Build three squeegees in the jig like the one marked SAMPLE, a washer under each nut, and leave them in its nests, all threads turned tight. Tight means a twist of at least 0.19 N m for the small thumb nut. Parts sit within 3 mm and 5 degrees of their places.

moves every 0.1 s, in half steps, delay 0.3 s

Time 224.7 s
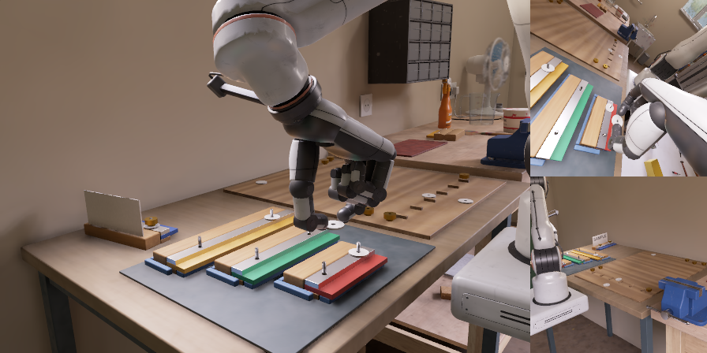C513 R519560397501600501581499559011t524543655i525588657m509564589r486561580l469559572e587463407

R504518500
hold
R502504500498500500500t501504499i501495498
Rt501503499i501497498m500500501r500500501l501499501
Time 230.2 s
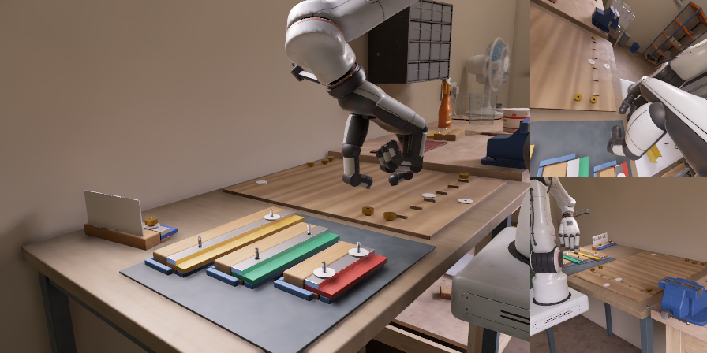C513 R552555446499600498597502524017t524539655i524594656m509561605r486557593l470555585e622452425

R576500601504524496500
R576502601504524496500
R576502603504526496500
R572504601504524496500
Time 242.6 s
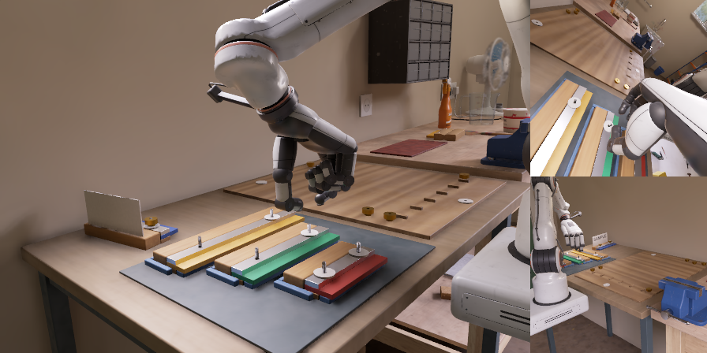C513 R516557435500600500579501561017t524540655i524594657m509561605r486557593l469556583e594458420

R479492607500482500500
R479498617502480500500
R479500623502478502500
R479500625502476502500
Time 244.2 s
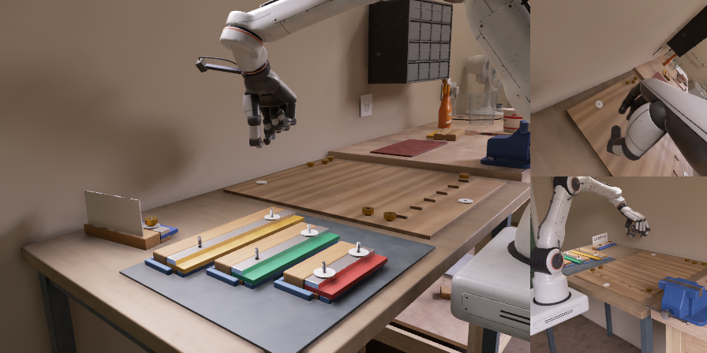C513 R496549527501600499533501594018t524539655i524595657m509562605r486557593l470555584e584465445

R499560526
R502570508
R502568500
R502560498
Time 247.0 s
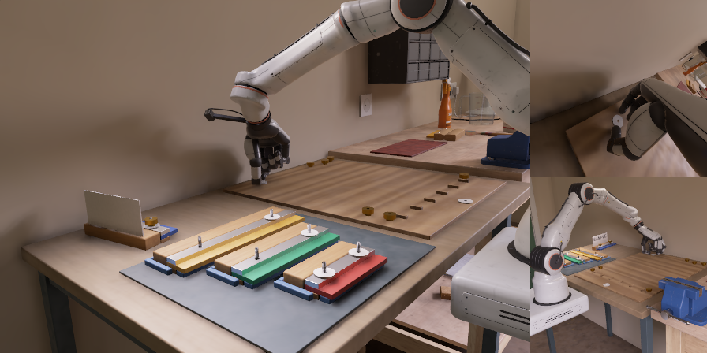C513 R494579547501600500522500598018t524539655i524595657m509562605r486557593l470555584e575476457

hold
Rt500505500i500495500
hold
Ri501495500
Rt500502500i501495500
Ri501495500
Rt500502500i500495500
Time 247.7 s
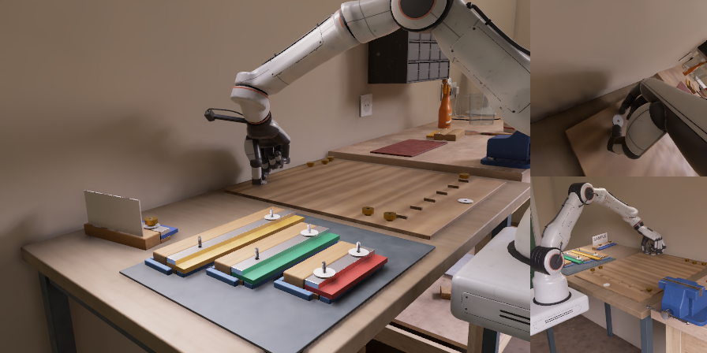C513 R494579547501600500522500598012t524543655i524591657m509562605r486557593l470555584e575476457

Rt500498500i500499500
Rt500501499i500498499m500500499r500500499l500500499
Rt501504498i501496498m500500496r500500496l500500497
Rt501506497i501493497m500500495l501501496
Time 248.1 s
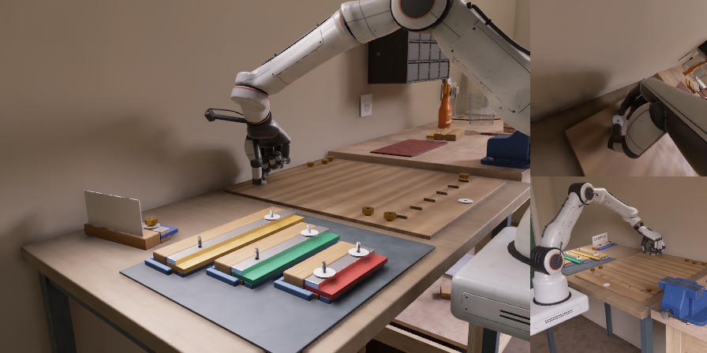C513 R494579547501600500522500598009t524544655i525588657m509562605r486557593l470555584e575476457

Ri501493498m500500495r500500496l501501496
Rm500500495r500500496l501501496
Rt500506498m500500496r500500496
Rm500500496r499501496l500501497
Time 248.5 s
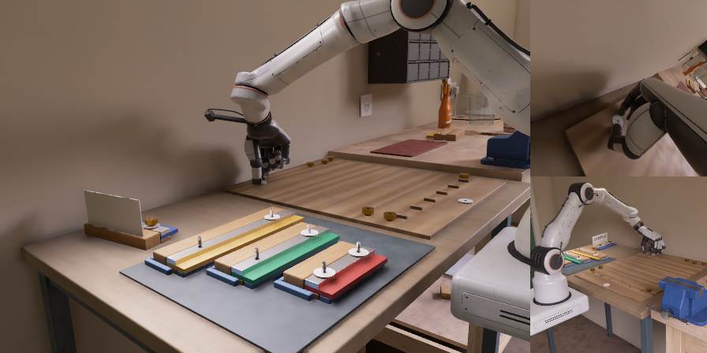C513 R494579547501600500522500598010t525544655i525588656m509562601r486557590l470556581e575476457

Rm500500496r499501496l500501497
hold
R502498498m500500496r500501496l500501497
R502492498
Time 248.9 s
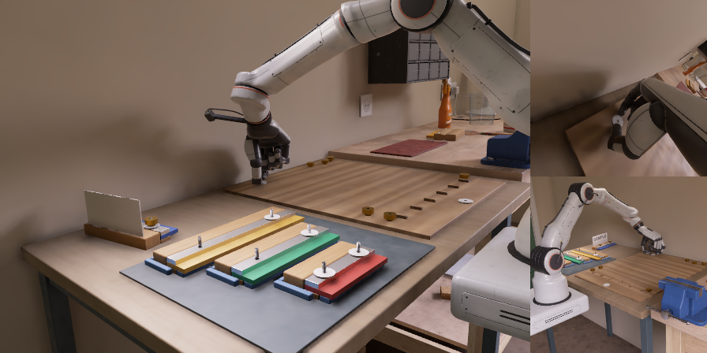C513 R494579547501600500522500598010t525544655i525587657m509562595r486557585l470557577e575476457

R504480498m500501497r500502498l500501498
R504464498
R504448500500500502500i501494497m500502498r499502499l500501499
R504434500
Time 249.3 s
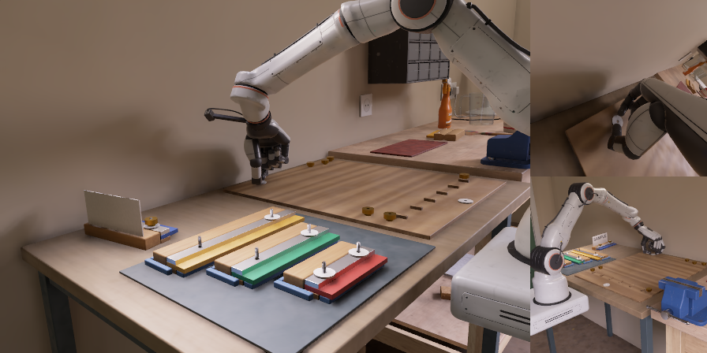C513 R493578547501600500522500598010t525544655i525587657m509562591r486558581l469558573e576475457

R504424498
R502422492r500502499
R499430480500500500500
R496444462
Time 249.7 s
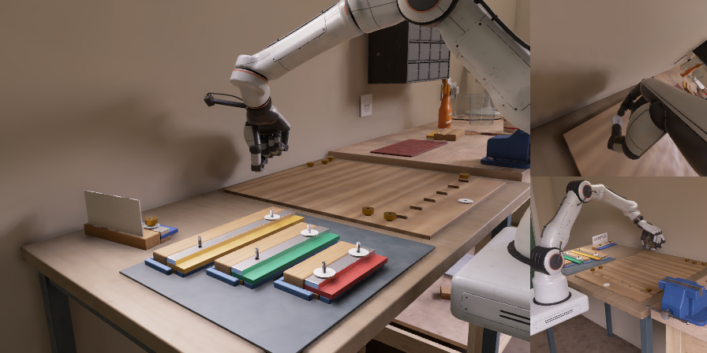C513 R494566547500600500522500598011t525544655i525587657m509564589r485560580l469560572e579472455

R491462438500500500500
R486478413
R481492393
R479498383
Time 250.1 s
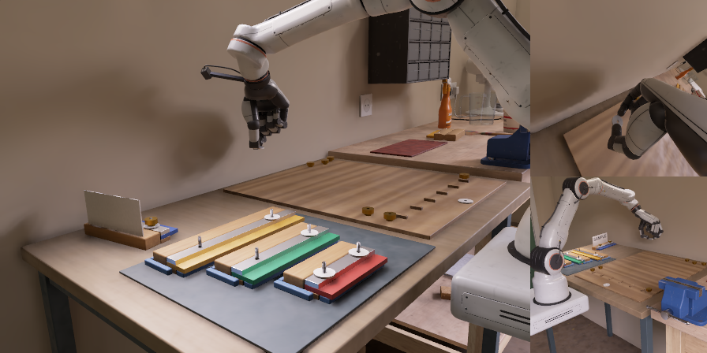C513 R493552543500600500522500598011t525544655i525587657m509564589r486561579l469560572e581469452

R477502379
R477504377
R479502379
R479502377
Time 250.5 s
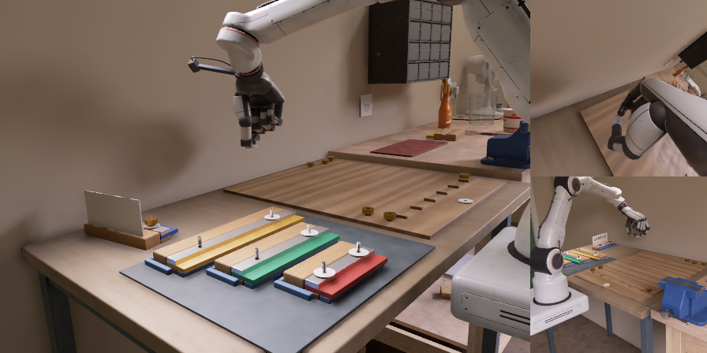C513 R488549518499600501522499598011t525544655i525587657m509564589r486561579l469560572e584464441

R479502377
R477502377
R477502377
R477504379498500500500
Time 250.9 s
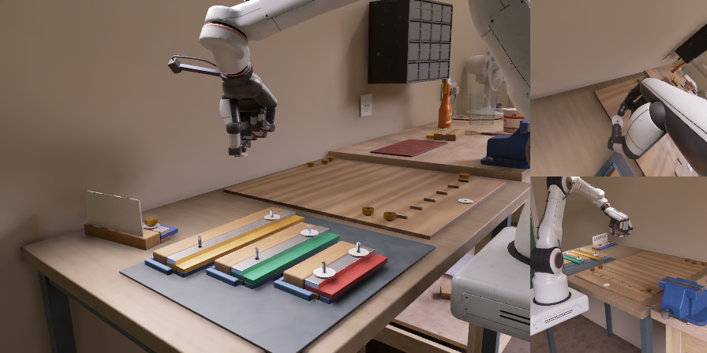C513 R483549492500600501522499598011t525544655i525587657m509564589r486561579l469560572e584463432

R477504379
R477504379
R479502379
R479504381
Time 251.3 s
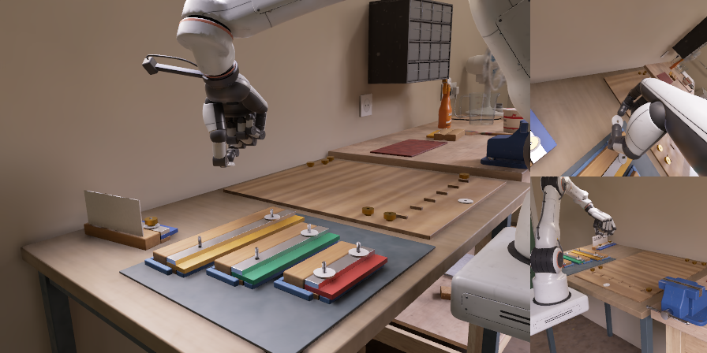C513 R478549469499600501522499598011t525544655i525587657m509564589r486561579l469560572e581464426

R479508385
R482518397
R487532421
R492546448
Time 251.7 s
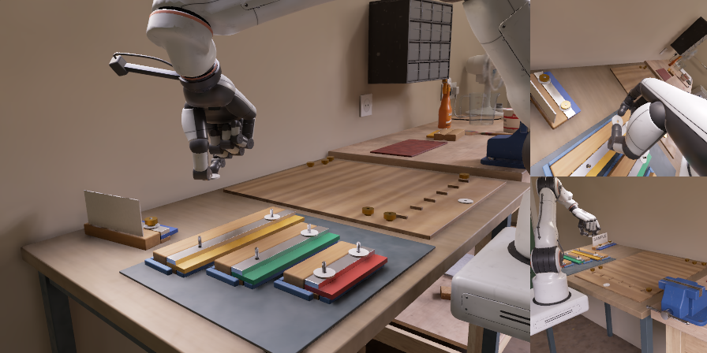C513 R472549440499600501522499597011t525544655i525587657m509564589r486561579l469560572e574469416

R497558474
R502562490
R504554498
R504540500
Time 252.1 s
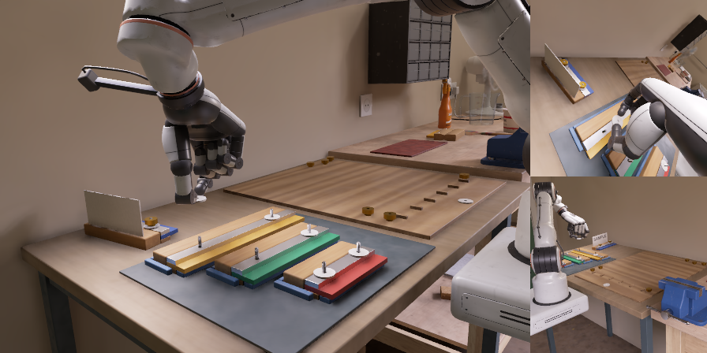C513 R469556425500600501522499597011t525544655i525587657m509564588r486561579l469560572e569474410

R504524500
R504512500
hold
hold
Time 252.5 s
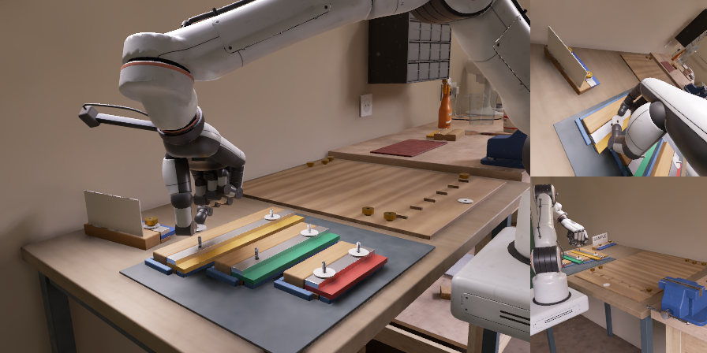C513 R469567424500600500522500598011t525544655i525587657m509564589r486561579l469560572e568476410

hold
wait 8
R506502502
R508502502
R508502500
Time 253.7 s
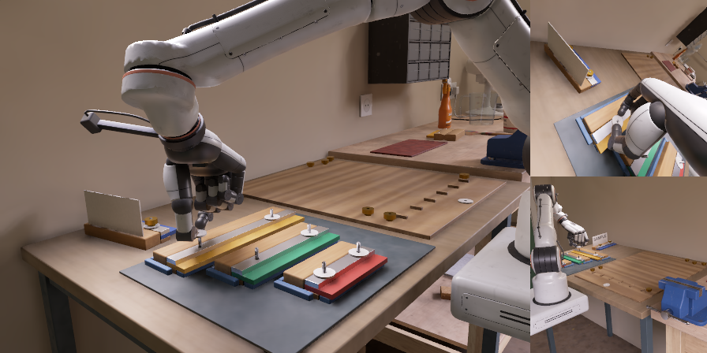C513 R469568424500600500522500598011t525544655i525587657m509564588r486561579l469560572e568476410

R506504500
R504508500
R504510500
R504510498
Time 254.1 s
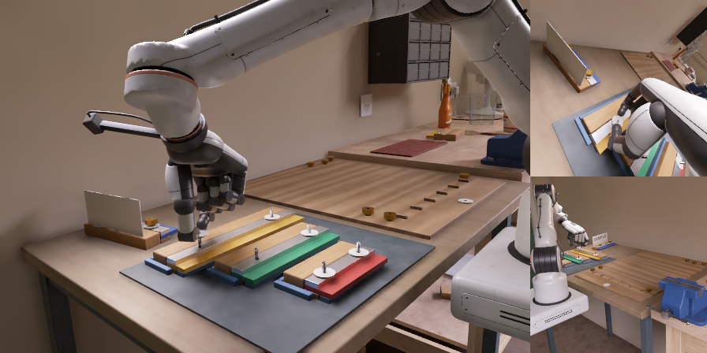C513 R469568425500600500522500598011t525544655i525587657m509564588r486561579l469560572e568475410

R504510498
R504510498
R504512500
R504512500
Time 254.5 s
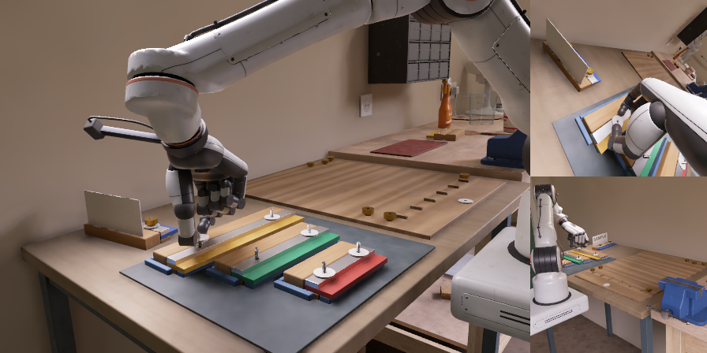C513 R469570425500600500522500598011t525544655i525587657m509564588r486561579l469560572e567476410

R504510500
R504508500
R504506500
hold
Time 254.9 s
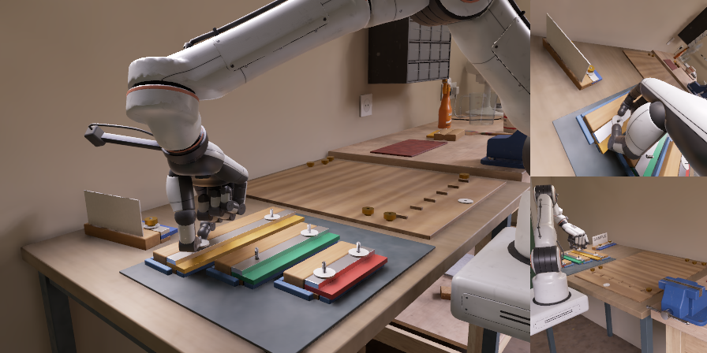C513 R469572425500600500522500598011t525544655i525587657m509564588r486561579l469560572e567476410

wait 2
R504502500t500504499i501496498
Rt500501500i500499500
Rt500499500i500501500
Rt500498500i500502500
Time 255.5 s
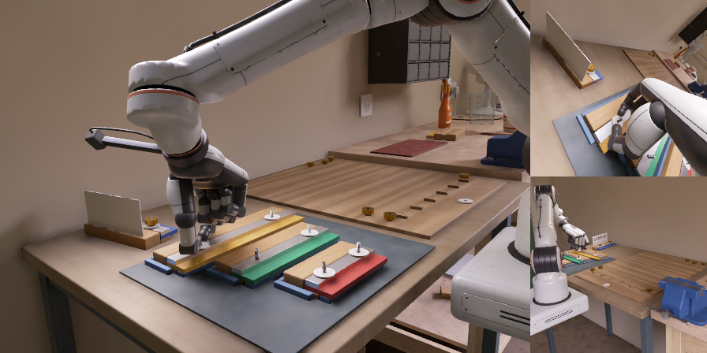C513 R469573425500600500522500598011t525543655i525587657m509564588r486561579l469560572e567476410

R504502498t500497500i499503500
Rt500497500i499504500
Rt500496500i499505501
R504500500i500505501
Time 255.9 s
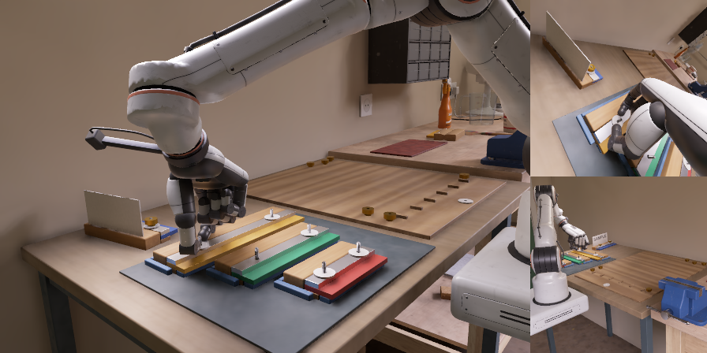C513 R469574425500600500522500598013t524542655i525588656m509564588r486561579l469560572e567477410

R504490500
R504478500t500501500i500503501
R504458500i499501500m500499505r500498503l501498503
R506444500500502500500i500500499m500498510r500498505l500498505
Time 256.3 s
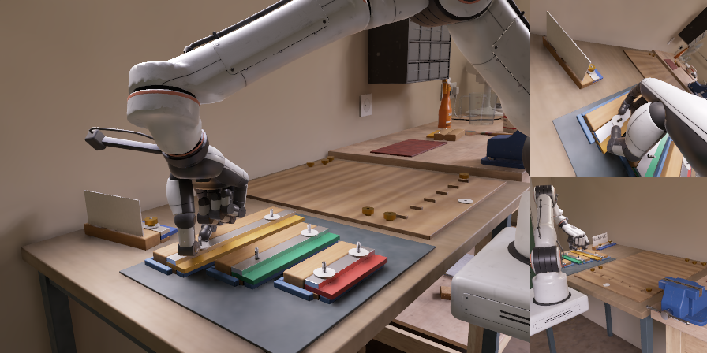C513 R469573425500600500522500598019t524538655i525593657m509564588r486561579l469560572e567476410

R518438507500506500500i500499499m500498512r500497510l501497508
R535442514500512498500t500499500i500500499m500499510
R563458527500522498500i500501500m500500506r500500505l500500504
R586474538500530500500m500500504r500500503l501500502
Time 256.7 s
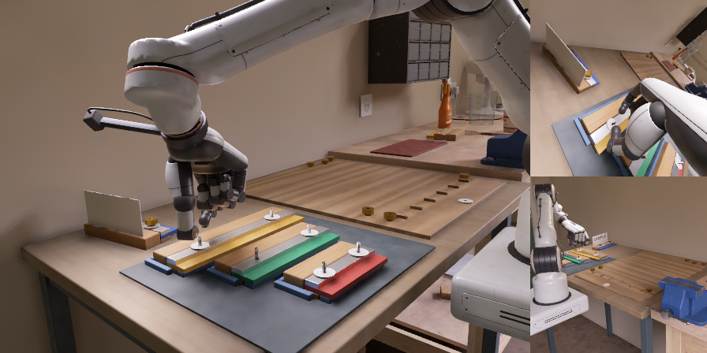C513 R470563425499600500523500597018t524539655i524594656m509562596r486559583l469558576e570473411

R606490545500536500500r500500503l501500502
R618498551500542498500l501500502
R620500553500544496500r500499502l500500502
R620500553500544496500l500499502
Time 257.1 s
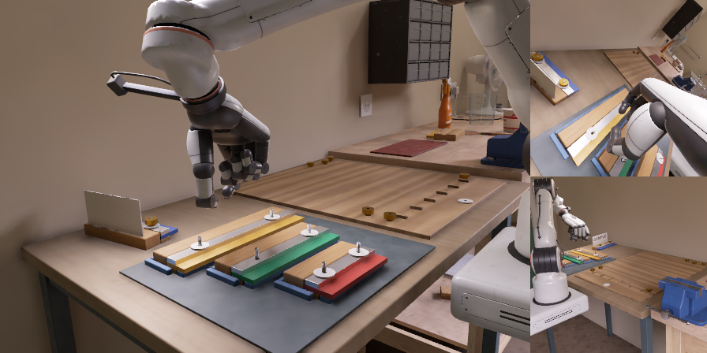C513 R484555432499600500540501592019t524538655i524595656m509561605r486558591l469556582e581465416

R622502551500544496500r500499501
R622502551502544496500
R622500553502544494500
R622500553500544494500
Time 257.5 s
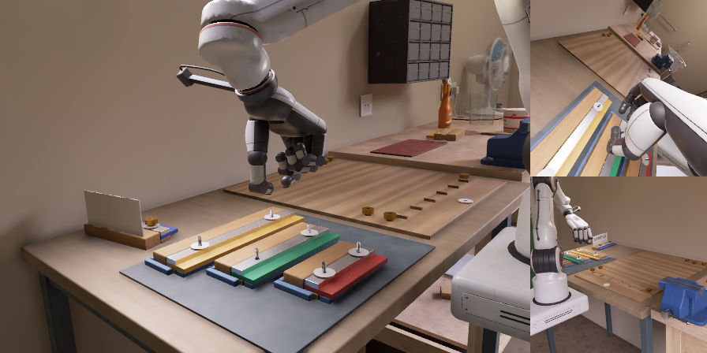C513 R509555443498600499567502574019t524538655i524595656m509561605r486557593l469556584e596457422

R622500553500544496500
R622500553502544496500
R622502553502544496500
R620502553500544496500
